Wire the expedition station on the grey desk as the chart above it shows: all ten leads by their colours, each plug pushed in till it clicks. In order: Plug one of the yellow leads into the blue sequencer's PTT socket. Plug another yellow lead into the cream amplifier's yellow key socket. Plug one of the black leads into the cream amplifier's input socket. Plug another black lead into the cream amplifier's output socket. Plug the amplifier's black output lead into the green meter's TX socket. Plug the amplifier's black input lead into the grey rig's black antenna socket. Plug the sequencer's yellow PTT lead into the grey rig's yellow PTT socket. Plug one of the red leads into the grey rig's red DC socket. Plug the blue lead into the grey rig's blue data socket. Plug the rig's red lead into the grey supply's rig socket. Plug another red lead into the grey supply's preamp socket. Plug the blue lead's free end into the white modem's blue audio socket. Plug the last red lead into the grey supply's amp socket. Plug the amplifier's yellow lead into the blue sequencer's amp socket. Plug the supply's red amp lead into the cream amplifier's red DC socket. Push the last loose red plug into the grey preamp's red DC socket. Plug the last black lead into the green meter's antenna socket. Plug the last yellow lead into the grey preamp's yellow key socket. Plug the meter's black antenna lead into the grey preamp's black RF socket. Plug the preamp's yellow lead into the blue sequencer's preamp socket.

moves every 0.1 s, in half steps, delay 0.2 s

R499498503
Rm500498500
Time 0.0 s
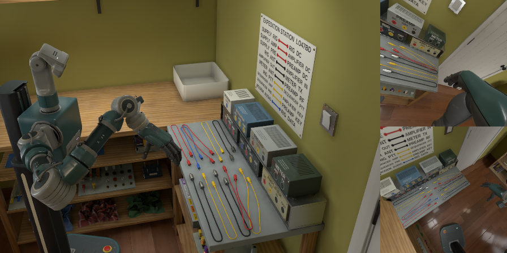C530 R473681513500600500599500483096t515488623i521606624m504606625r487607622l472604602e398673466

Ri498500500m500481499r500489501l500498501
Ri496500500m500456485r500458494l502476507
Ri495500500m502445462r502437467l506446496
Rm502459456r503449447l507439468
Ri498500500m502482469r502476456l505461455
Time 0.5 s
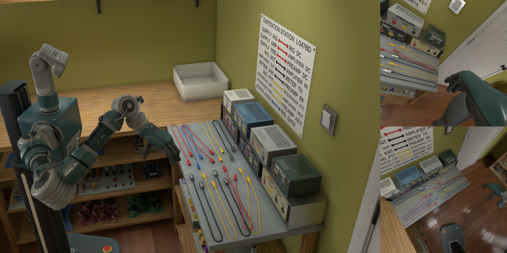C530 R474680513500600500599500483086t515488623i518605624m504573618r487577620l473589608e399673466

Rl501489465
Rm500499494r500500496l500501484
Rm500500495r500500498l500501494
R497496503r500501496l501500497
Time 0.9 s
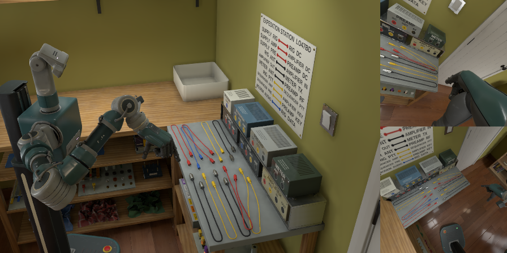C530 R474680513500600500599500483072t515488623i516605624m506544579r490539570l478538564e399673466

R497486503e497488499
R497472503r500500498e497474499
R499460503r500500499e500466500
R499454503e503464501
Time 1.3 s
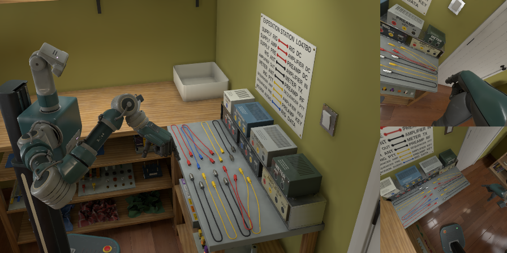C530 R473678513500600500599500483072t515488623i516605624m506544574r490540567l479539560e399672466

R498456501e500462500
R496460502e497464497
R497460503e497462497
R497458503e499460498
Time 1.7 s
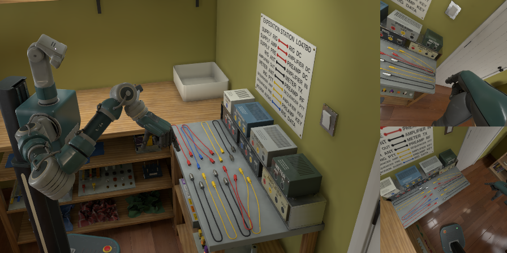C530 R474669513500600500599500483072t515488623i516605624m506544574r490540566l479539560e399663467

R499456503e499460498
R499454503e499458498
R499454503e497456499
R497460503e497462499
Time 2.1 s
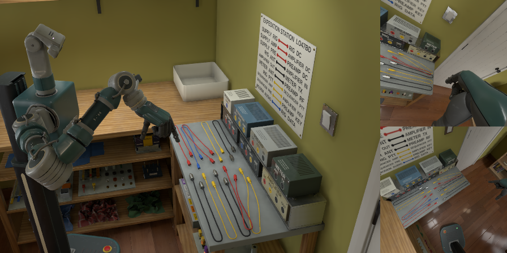C530 R474660513500600500599500483072t515488623i516605624m506544574r490540566l479539560e399654467

R497466503e497468499
R497468503e499472498
R499462503e499466498
R499458503e497460499
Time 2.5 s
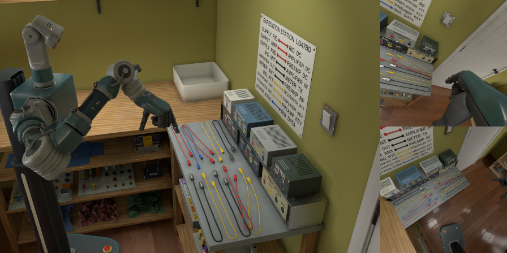C530 R473651513500600500599500483072t515488623i516605624m506544574r490540566l479539560e399645467

R497464503e497466499
R497476503e497474497
R497488503e496484495
hold
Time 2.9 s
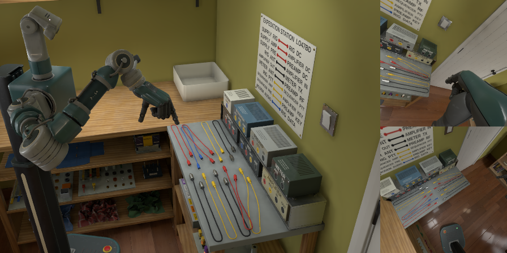C530 R473644513500600500599500483072t515488623i516605624m506544574r490540566l479539560e399637467

hold
R499498503
hold
hold
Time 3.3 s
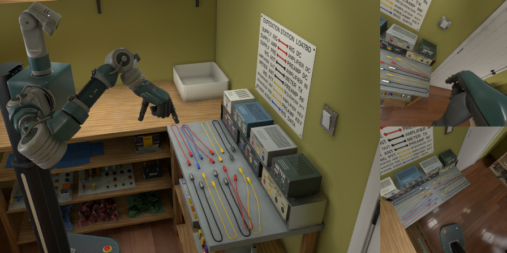C530 R474643513500600500599500483072t515488623i516605624m506544574r490540566l479539560e398635466

B504501504
B512502513
B522504523
B531506533
B538507540
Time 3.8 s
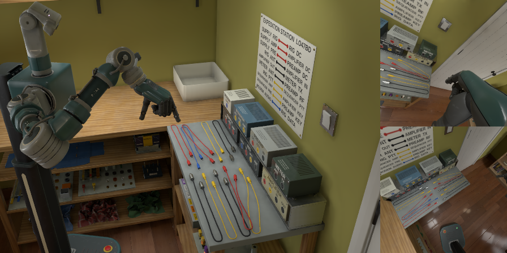C530 R476642515500600500599500485072t515488623i515605624m506544574r490540566l479539560e402635467

B542508546
B546509549
B547510551
B547510551
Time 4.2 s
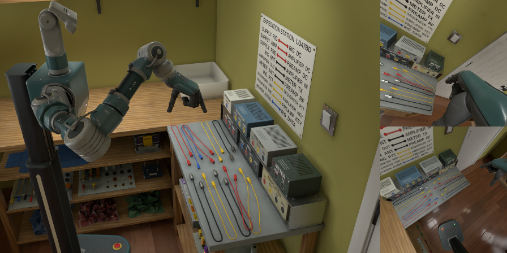C530 R500643531500600500600500496072t515488623i515605624m506544574r490540566l479539560e432635475

B545510549
B542509545
B536507539
B529505531
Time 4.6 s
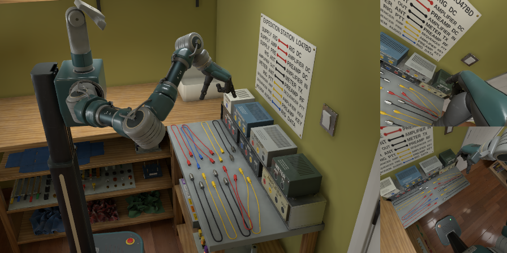C530 R527643557500600500599500512072t515488623i515605624m506544574r490540566l479539560e468635490

B521504522
B512502513
hold
hold
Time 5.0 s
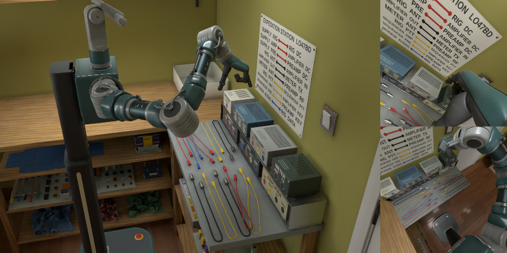C530 R542643575500600500598500522072t515488623i516605624m506544574r490540566l479539560e490635503

hold
hold
R502502505
hold
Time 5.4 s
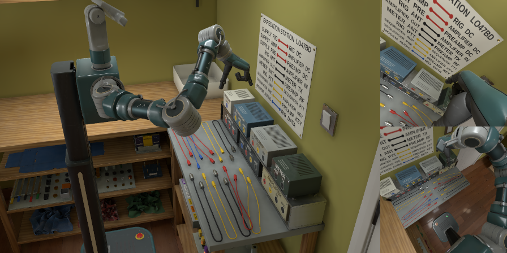C530 R542642576500600500597500522072t515488623i515605624m506544574r490540566l479539560e491635504

hold
hold
R494512507497500499500t500502500i500499500
R492528517493498499500t500507502i500493502
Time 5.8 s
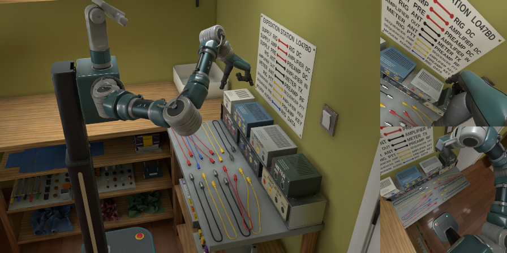C530 R543643576500600500597500523072t515488623i515605624m506544574r490540566l479539560e492635504

R489554529489498500500t500512501i500489501
R487576539485498500500t500514500i500485498
R482596548480496500500t500511497i500488495
R480606553478496499500t500509492i500489487
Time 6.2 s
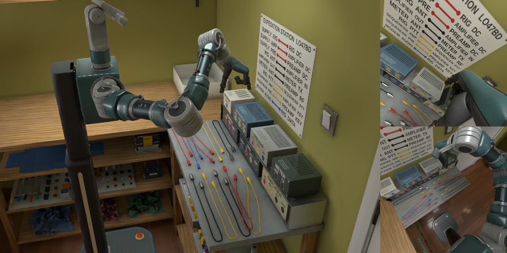C530 R542649579500600495597501523062t515494625i516599625m506544574r490540566l479539560e493637506

R479612556479496498500t500511484i500489485e527528541
R479614556480494500500t501510485i501490488
R478614554482494499500t501510490i501490495
R479614556484494498500t501511496i501490499
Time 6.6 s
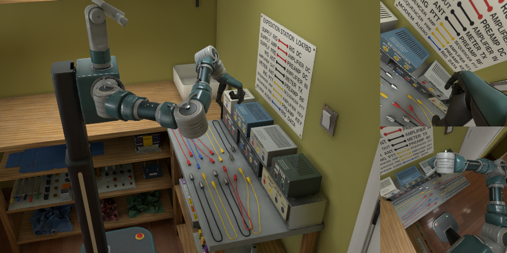C530 R539672589500598480597505526037t516510617i516580613m506544574r490540566l479539560e499643514

R481612555484496498500t501510499i501495500
R481612555484496498500t501509500i501495500e521544565
R483612556485498496500t499499500i500497499l500500499e517546571
R488610556486500493500t500503498i502490496m500500498r500501498l500500498e512552580
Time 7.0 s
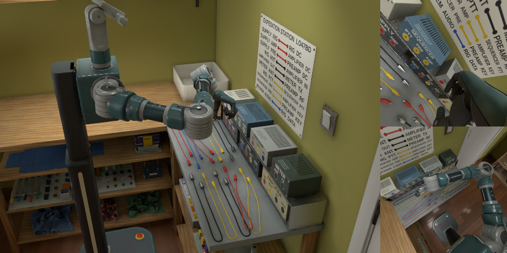C530 R535697601502594467595508529018t517523607i517569608m506544574r490540566l479539560e505653527

R493606558487502491500t500497500i500498500m501500500r500501500l500501500e506554583
R498602560485504487500t501502500m500500501l500500501e501554594
R502600558487506486500t500501500i499500501m500500501r500500501l500500501e493556591
R505594555490506487500t501510496i502491496m500500498r500500498l500500498e485554590
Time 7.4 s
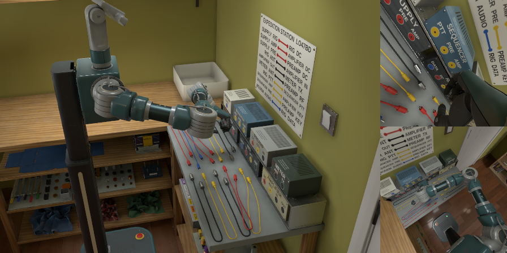C530 R533722612505590457596508528011t517527606i518562606m506544573r490540565l479539559e508664544

R505580541491506489500t500502500i500500501m500500501r500499500l501500500e482546572
R504564529494504492500i499503501m500500501e482538552
R500544515r500500501e488524527
R498526505
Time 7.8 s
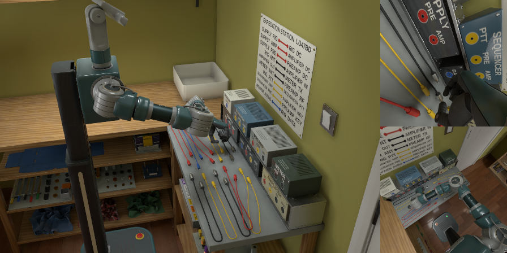C530 R535742623511585448597502523004t518532604i519559605m506543573r490540565l479539559e505675563

hold
hold
hold
R498500501
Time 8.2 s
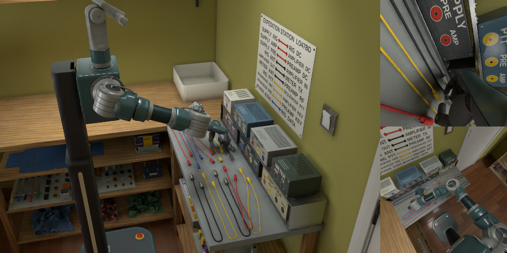C530 R535749625512584447598500522010t517529606i518564608m506543574r490540566l479539560e504679567

hold
R496500502
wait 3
R499500503495500498500
R501502502484500494500
R502504504477500493500
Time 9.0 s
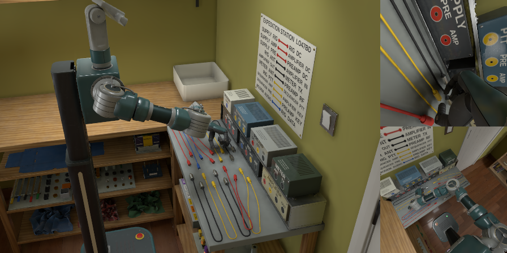C530 R535749625512584447598500522010t517529606i518564608m506543574r490540566l479539560e504679567

R502506505474498492500
R504506505472498491500
R503506503472498491500
R502506504477498493500e480518538
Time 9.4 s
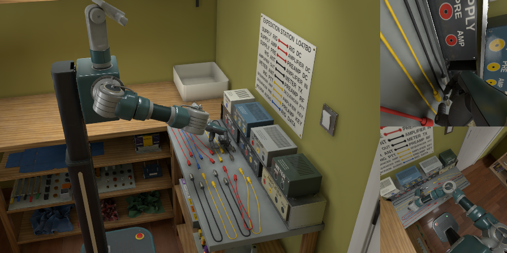C530 R536750625516575435597499523010t517529606i518564608m506543574r490540566l479539560e502680575

R501508502487500495500
R498508501495500498500e488520508
R497510499e491520500
R499510498e492518497
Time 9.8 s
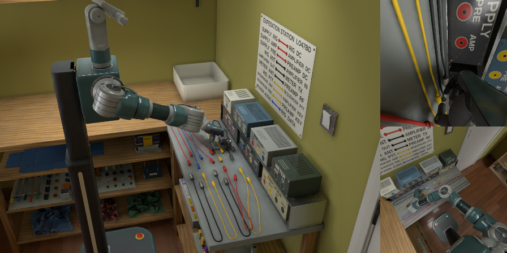C530 R537751626520562424597498524010t517529606i518564608m506543574r490540566l479539560e498683582

R500510500e493516499
R498508501e491516500
R496508502e491516500
R497510499e491516500
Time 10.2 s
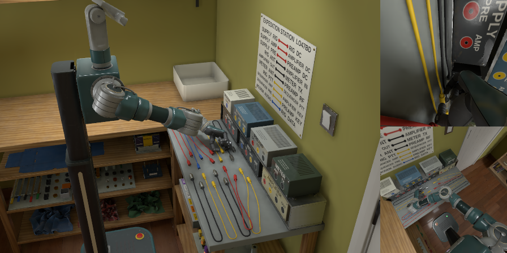C530 R537753625520562424597498524010t517529606i518564608m506543574r490540566l479539560e496687582

R498500501e499500503
hold
hold
hold
